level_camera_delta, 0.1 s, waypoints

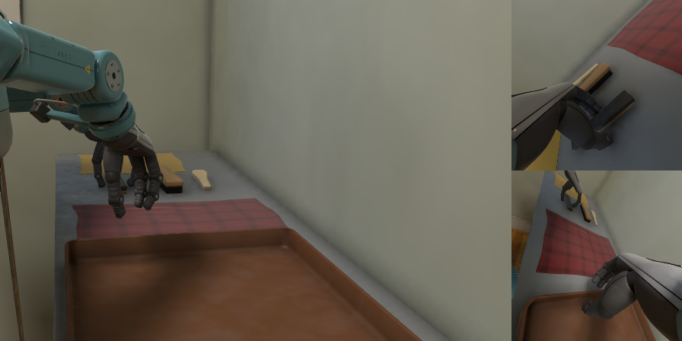R -179 258 951, 1 100 1, 42 -1 91, 40, tips 15 19 124, 21 75 125, 4 74 125. L -303 338 1439, 1 100 0, -95 1 -32, 49, tips 15 -15 124, 21 -78 125, 4 -78 125. Base. Camera 353, 1 21 98, 100 -3 0

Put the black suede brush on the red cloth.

R500500500500501500499t500500500i500500500m500500500 L499496501500501500489t501494500i500505500m500505500 B500500500
